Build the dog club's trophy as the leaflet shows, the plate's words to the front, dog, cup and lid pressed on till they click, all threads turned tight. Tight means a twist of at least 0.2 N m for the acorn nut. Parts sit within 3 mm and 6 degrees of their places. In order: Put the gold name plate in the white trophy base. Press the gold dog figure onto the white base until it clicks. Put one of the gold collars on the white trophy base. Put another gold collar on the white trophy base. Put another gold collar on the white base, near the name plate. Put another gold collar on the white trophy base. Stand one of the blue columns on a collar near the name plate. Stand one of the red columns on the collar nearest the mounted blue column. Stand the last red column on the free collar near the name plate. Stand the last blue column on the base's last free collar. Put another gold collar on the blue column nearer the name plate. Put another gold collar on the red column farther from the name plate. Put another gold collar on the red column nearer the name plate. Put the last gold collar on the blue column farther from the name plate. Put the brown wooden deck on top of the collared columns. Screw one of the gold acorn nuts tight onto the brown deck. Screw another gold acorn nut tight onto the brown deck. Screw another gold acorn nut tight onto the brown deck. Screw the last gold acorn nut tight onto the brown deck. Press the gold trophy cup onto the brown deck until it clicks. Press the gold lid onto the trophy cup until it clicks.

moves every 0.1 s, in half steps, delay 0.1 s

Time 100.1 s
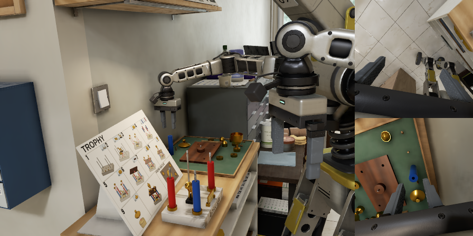C514 R486600595500600500411500545037e557534603 L550560389500600500482500598110e614521358

R500550500
R500558500
R500550500
R502536501
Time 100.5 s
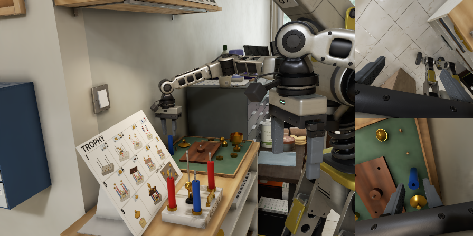C514 R486610595500600500411500545037e555536602 L550560389500600500482500598110e614521358

R500518500
R500506500
hold
R500500500500500500478
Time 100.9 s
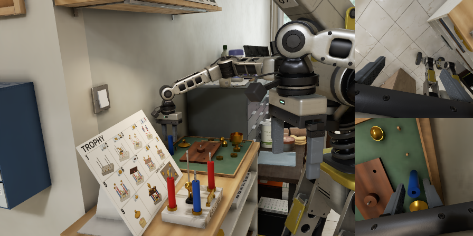C514 R486615595500600500411500545037e554537602 L550560389500600500482500598110e614521358

hold
hold
hold
R500496500
R500480500500500500492
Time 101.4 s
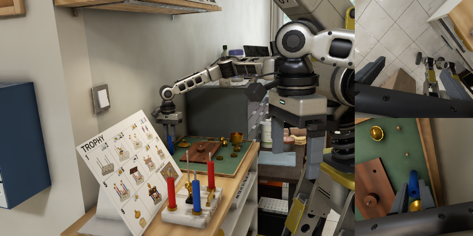C514 R486615595500600500411500545021e554537602 L550560389500600500482500598110e614521358

R501460498
R502448490
R504446478
R509454454
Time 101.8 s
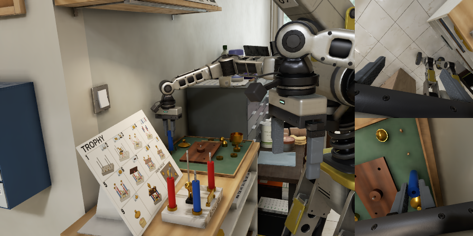C514 R486607594500600500411500545021e556535603 L550560389500600500482500598110e614521358

R513462428e501480498
R517466412
R518466404
R518466404498500499500
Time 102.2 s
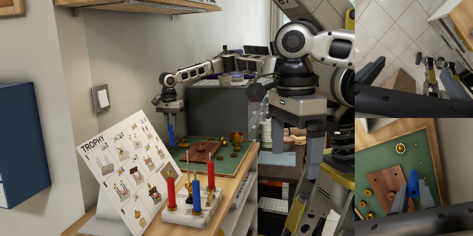C514 R489598580499600501411499545021e557532603 L550560389500600500482500598110e614522358

R517466403
R518464404
R518464404
R518466404
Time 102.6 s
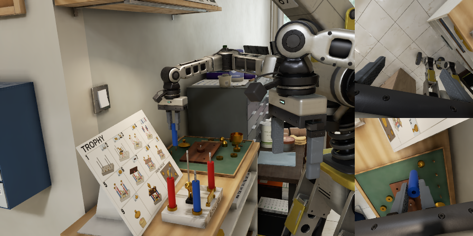C514 R493591559499600500411499545021e552529599 L550560389500600500482500598110e614522358

R517466401e462472461
R518464404
R518464404
R518466404
